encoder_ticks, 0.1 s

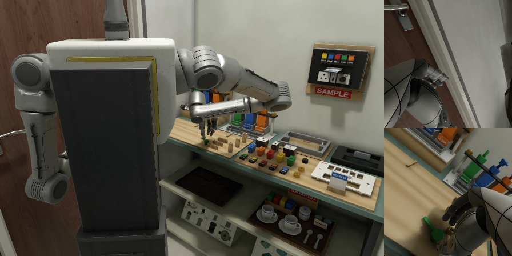R joints 36 63 -75 131 17 -96 121, 500 -304 65, 1 0 -100, 76 -65 0, 38, tips 14 24 134, 26 78 135, 7 78 135, -11 43 71. L joints -6 9 -18 136 -129 -96 -123, 204 318 441, -28 33 90, 0 -94 35, 104, tips 9 10 133, 25 -112 135, 6 -113 135, -11 -113 131. Torso joints 802. Base. Camera -701 -161 612, 92 -5 -39, -6 -100 0
2461,2762,1198,3538,2246,955,3425,38,14,24,134,26,78,135,7,78,135,-11,43,71,1979,2146,1839,3596,583,952,650,104,9,10,133,25,-112,135,6,-113,135,-11,-113,131,802,0,0,2048

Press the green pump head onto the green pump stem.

2466,2758,1186,3526,2250,962,3435,37,14,24,134,26,77,136,7,77,135,-11,43,71,1979,2146,1839,3596,583,952,650,104,9,10,133,25,-112,135,6,-113,135,-11,-113,131,801,0,0,2048
